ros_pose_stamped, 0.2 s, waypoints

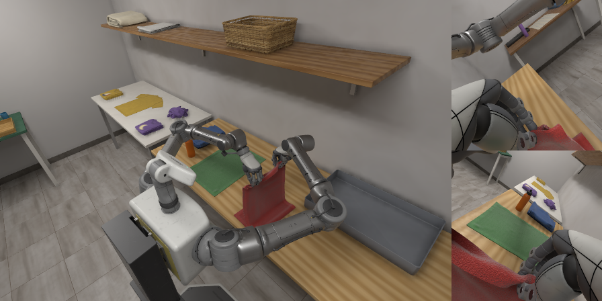R 670 -42 278, 0 7 -100, 13 99 7, 1, tips 18 47 131, 26 63 135, 6 65 135, -12 59 131. L 482 -16 284, -2 -8 -100, 13 99 -8, 0, tips 18 -47 132, 25 -63 135, 6 -62 135, -11 -58 132. Base. Camera -189 -608 1131, 54 61 -58, 70 -71 -9
right_pose: {position: {x: 0.6702, y: -0.0416, z: 0.2784}, orientation: {x: -0.067, y: -0.997, z: -0.037, w: 0.000}}
right_gripper: {position: 0.0010}
right_thumb: {thumb_x: 0.0183, thumb_y: 0.0472, thumb_z: 0.1312}
right_index: {index_x: 0.0265, index_y: 0.0635, index_z: 0.1349}
right_middle: {middle_x: 0.0062, middle_y: 0.0653, middle_z: 0.1352}
right_ring: {ring_x: -0.0116, ring_y: 0.0594, ring_z: 0.1311}
left_pose: {position: {x: 0.4822, y: -0.0159, z: 0.2839}, orientation: {x: -0.067, y: -0.997, z: 0.041, w: 0.005}}
left_gripper: {position: 0.0000}
left_thumb: {thumb_x: 0.0182, thumb_y: -0.0474, thumb_z: 0.1319}
left_index: {index_x: 0.0251, index_y: -0.0633, index_z: 0.1353}
left_middle: {middle_x: 0.0062, middle_y: -0.0621, middle_z: 0.1348}
left_ring: {ring_x: -0.0115, ring_y: -0.0583, ring_z: 0.1319}
base: {forward: 0.0000, left: 0.0000, turn_left: 0.000}

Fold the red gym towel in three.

right_pose: {position: {x: 0.6715, y: -0.0209, z: 0.2547}, orientation: {x: -0.067, y: -0.997, z: -0.035, w: 0.001}}
right_gripper: {position: 0.0000}
right_thumb: {thumb_x: 0.0203, thumb_y: 0.0685, thumb_z: 0.1207}
right_index: {index_x: 0.0228, index_y: 0.0464, index_z: 0.1278}
right_middle: {middle_x: 0.0058, middle_y: 0.0557, middle_z: 0.1310}
right_ring: {ring_x: -0.0116, ring_y: 0.0600, ring_z: 0.1309}
left_pose: {position: {x: 0.4839, y: 0.0055, z: 0.2605}, orientation: {x: -0.068, y: -0.997, z: 0.037, w: 0.004}}
left_thumb: {thumb_x: 0.0202, thumb_y: -0.0703, thumb_z: 0.1206}
left_index: {index_x: 0.0221, index_y: -0.0447, index_z: 0.1274}
left_middle: {middle_x: 0.0058, middle_y: -0.0544, middle_z: 0.1310}
left_ring: {ring_x: -0.0114, ring_y: -0.0575, ring_z: 0.1316}
base: {forward: 0.0001, left: -0.0008, turn_left: 0.000}
